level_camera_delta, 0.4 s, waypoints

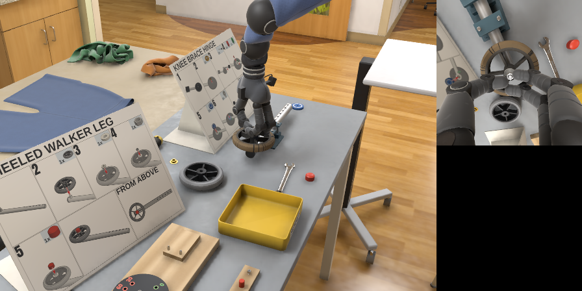R 102 667 1196, 1 100 -1, 59 -1 -80, 0, tips 0 -13 158, 15 15 161, -15 3 157. Base. Camera 1585, 0 51 86, 100 -1 0

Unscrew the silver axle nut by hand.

R505501498499405501500t500507496i500488495 B499500500
